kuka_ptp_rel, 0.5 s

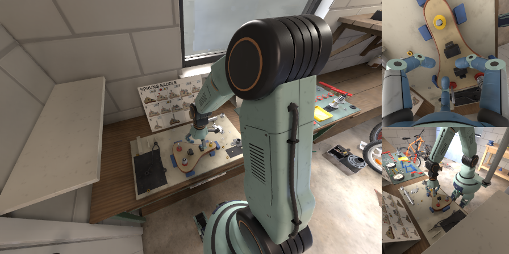R joints 0 20 122 1 31 -126, 388 2 93, -1 1 -100, -59 81 1, 43, tips 0 -29 132, 25 15 133, -25 15 133. Torso joints 283. Base. Head -22 51. Camera 43 182 709, 59 -23 -77, -37 -93 0

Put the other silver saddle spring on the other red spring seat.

PTP_REL {A1 11.78, A2 8.77, A3 -15.71, A4 2.33, A5 7.09, A6 -13.54}
GRIP(42.9)
